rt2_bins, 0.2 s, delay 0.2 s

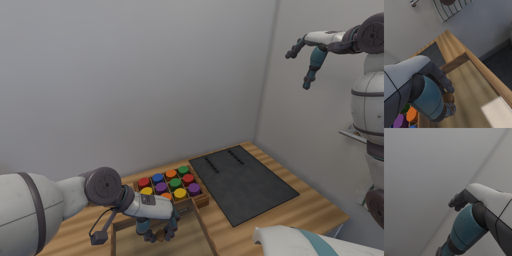R 787 99 540, 52 24 -82, 74 35 57, 119, tips 21 -14 152, 30 130 154, 6 130 155. L 324 455 142, 0 0 -100, -64 77 0, 22, tips 21 -36 153, 34 -77 155, 9 -80 154. Base. Camera 62 257 663, 83 28 -48, 30 -95 -3

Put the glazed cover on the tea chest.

0 128 128 128 128 128 128 0 128 128 128 128 128 128 128 128 128 162 141 132 128 128 128 241 128 128 128 128 128 128 128 128 128 128 128 128
